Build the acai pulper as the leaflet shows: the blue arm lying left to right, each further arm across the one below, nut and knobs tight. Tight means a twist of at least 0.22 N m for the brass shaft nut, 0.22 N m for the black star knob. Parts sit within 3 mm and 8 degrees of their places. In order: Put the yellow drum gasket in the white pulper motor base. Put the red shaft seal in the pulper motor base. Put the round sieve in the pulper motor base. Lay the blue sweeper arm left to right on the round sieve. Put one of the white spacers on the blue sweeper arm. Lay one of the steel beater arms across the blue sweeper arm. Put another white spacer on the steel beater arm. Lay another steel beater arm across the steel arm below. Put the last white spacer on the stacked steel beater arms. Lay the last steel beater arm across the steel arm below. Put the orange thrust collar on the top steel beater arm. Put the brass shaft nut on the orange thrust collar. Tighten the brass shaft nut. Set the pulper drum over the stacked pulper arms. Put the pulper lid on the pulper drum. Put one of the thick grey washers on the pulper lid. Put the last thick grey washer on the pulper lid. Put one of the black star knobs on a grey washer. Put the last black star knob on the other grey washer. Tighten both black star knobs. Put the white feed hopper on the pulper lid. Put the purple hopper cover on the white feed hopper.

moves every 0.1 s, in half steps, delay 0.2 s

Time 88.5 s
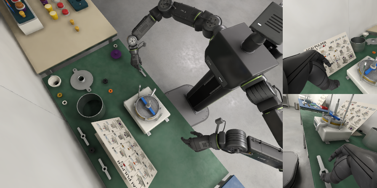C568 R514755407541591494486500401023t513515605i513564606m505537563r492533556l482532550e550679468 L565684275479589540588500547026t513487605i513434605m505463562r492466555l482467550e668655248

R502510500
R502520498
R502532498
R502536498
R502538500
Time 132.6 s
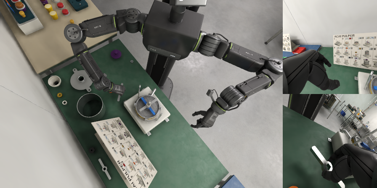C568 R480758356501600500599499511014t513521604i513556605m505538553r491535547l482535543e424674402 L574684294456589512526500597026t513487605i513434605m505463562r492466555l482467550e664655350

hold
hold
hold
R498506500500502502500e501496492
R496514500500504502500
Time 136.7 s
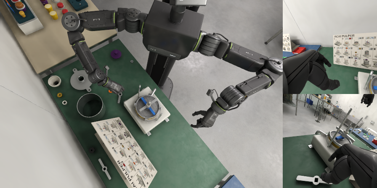C568 R480740355517597520587495450022t512515604i512563605m505536562r491534555l482533550e421666415 L574684294456589512526500597026t513487605i513434605m505463562r492466555l482467550e664655350

R498568500517542492500
R498568502515542493500
R498554502512534495500
R498532502508522497500e501504490
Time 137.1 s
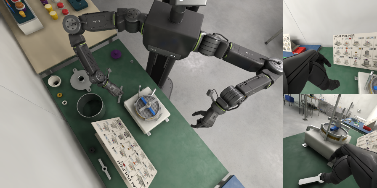C568 R480750355527593525571498430022t512515604i512563605m505536562r491534555l482533550e421670414 L574684294456589512526500597026t513487605i513434605m505463562r492466555l482467550e664655350

R500512502e501498490
Re500496496
hold
hold
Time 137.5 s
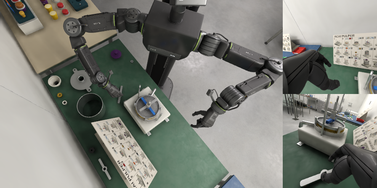C568 R480755355532591525562500421022t512515604i512563605m505536562r491534555l482533550e422671413 L574684294456589512526500597026t513487605i513434605m505463562r492466555l482467550e664655350

R498522500
R496546498
R496562498
R498558500
R498540502
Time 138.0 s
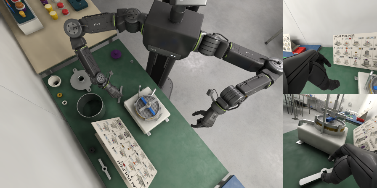C568 R479758355532591526562500421022t512515604i512563605m505536562r491534555l482533550e422673412 L574684294456589512526500597026t513487605i513434605m505463562r492466555l482467550e664655350

hold
hold
hold
hold
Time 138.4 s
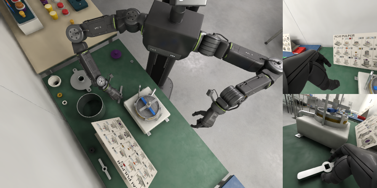C568 R479766355532591525562500421022t512515604i512563605m505536562r491534555l482533550e423678409 L574684294456589512526500597026t513487605i513434605m505463562r492466555l482467550e664655350

Rt500505500i500495500
hold
Ri500495500
Rt500503500i500495500
Rt500498500i500495500
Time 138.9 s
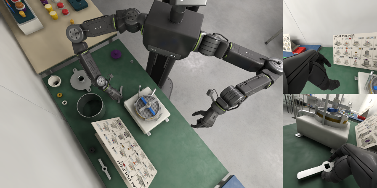C568 R479766355532591525562500421016t513519604i512559605m506536562r491534555l482533550e423678409 L574684294456589512526500597026t513487605i513434605m505463562r492466555l482467550e664655350

Rt500499500i500499500
Rt500507499i501493498m500500499r500500499
Rt501514497i502487496m500500497r500500497l500500498
Rt502518495i503483494l501500498
Rm500500497
Rt502517495i503483494m500500497r500500498l501501498
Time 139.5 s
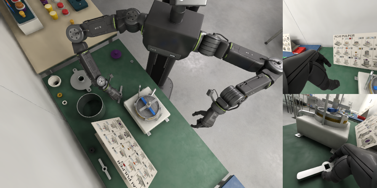C568 R479766355532591525562500421014t513520604i513556605m506537560r491534554l482533549e423678409 L574684294456589512526500597026t513487605i513434605m505463562r492466555l482467550e664655350

Rr500500498
Rm500500497r500500498l500500498
Rr500500498l500500498
R500486500
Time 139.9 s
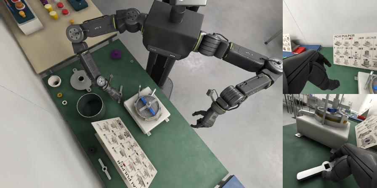C568 R479767355532591525562500421013t513521604i514556605m506537557r491534552l482534547e423678409 L574684294456589512526500597026t513487605i513434605m505463562r492466555l482467550e664655350

R500464500m500500498r500501498l500500498
R504432496e491460513
R507404489e489448517
R514384475500496500500m500501499r500501498l500501499e492444505
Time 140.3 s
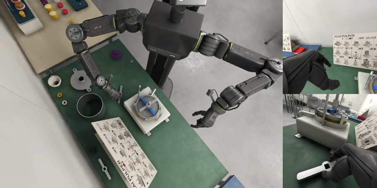C568 R479763355532591525562500421013t513521604i514556605m506537554r492535549l482534544e423675411 L574684294456589512526500597026t513487605i513434605m505463562r492466555l482467550e664655350

R522378458500490500500
R532384437500480500500
R541396420500470500500
R550406411500462500500
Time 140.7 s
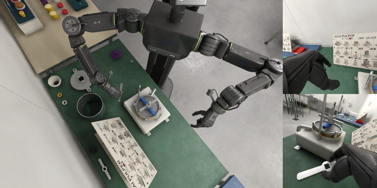C568 R481744349531591526564500423013t513521604i514556605m506538553r492536547l482534543e422666409 L574684294456589511526500597026t513487605i513434605m505463562r492466555l482467550e664655350

R560412408500458500500e535476380
R573414419500458498500e546472381
R586416432500458498500e554470385
R598416453500458500500e559470394
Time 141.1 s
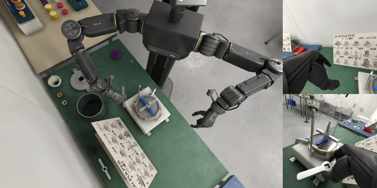C568 R488730336525591532578500437013t513521604i514556605m506538553r492536547l482535543e425663396 L574684293456589512526500597026t513487605i513434605m505463562r492466555l482467550e664655350

R608416470498458500500e562466406
R613420486498458500500e566470412
R616428498500458498500e573468417
R607448502500462498500e572480425
